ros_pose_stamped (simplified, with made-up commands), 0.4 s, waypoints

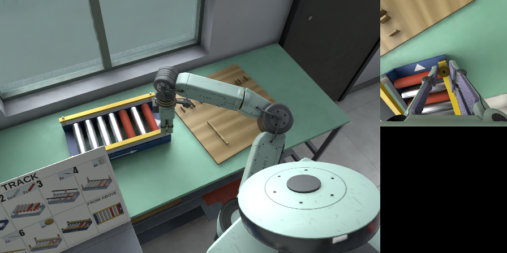R 674 -99 103, 0 1 -100, -82 58 0, 24. Base. Camera 132 344 1083, 40 -42 -81, -67 -74 5
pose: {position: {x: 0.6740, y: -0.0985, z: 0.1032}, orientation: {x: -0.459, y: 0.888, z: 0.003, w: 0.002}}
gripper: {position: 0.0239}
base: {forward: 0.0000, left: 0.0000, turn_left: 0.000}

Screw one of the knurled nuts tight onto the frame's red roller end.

pose: {position: {x: 0.6746, y: -0.0999, z: 0.1042}, orientation: {x: -0.473, y: 0.881, z: 0.003, w: 0.001}}
gripper: {position: 0.0341}
base: {forward: -0.0001, left: 0.0000, turn_left: 0.000}
